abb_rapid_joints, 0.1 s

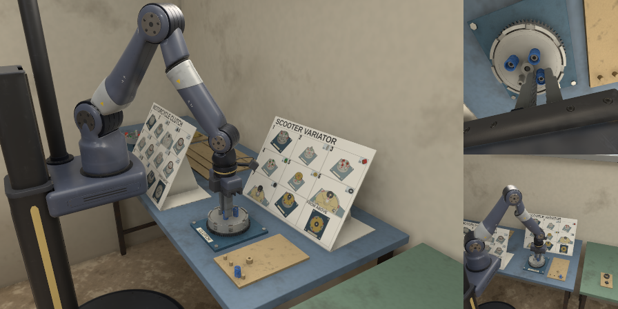R joints 53 48 98 0 35 -53, 311 -328 77, 0 1 -100, 0 -100 -1, 15. Torso joints 574. Base. Camera -159 -1182 639, 47 80 -37, 86 -51 -2
MoveAbsJ [52.6,47.8,97.9,0.1,34.6,-52.6], vmax, fine, tool0;
g_MoveTo 15.3;
Set_torso [573.6];
Set_base [0.0,0.0,0.0];

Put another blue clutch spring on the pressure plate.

MoveAbsJ [52.6,47.8,98.1,0.1,34.4,-52.6], vmax, fine, tool0;
g_MoveTo 30.3;
Set_base [0.0,0.1,0.0];
